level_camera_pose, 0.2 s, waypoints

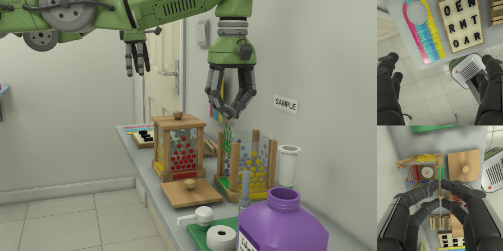R 86 149 697, 0 100 0, -98 0 -22, 0, tips 18 -6 146, 18 7 146, -18 7 146, -18 -6 146. L -165 114 1166, 10 99 -2, -3 -1 -100, 126, tips 18 74 147, 18 -74 147, -18 -74 147, -18 74 147. Camera 333, 0 25 97, 100 -1 0
R522537424500600500402500478000t500500500i500500500m500500500r500500500 L459529542510599498497499400126t500500500i500500500m500500500r500500500

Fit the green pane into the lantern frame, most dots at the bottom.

R521546424500600500402500478000t500516491i500476486m500478488r500524486
